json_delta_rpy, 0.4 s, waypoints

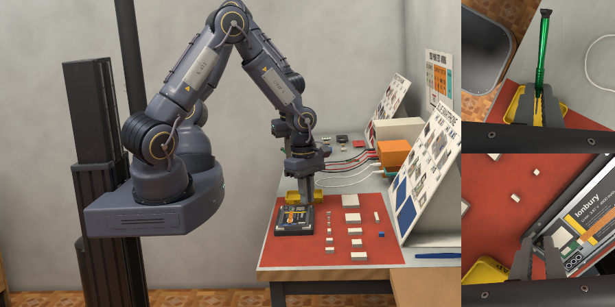R 423 -13 824, 1 0 -100, -69 -73 0, 13. L 375 186 898, -6 13 -99, 92 38 0, 8. Base. Camera 486 -1441 1286, -18 96 -22, 98 16 -10

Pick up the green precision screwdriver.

{"right": {"position": {"x": 0.1, "y": 0.4, "z": 0.0}}, "left": {"position": {"x": 6.8, "y": -30.6, "z": 13.8}, "rotation": {"roll": 12.1, "pitch": 5.0, "yaw": 36.6}, "grip": 0.00}, "base": {"forward": 0.0, "left": 0.1, "turn_left": 0.0}}
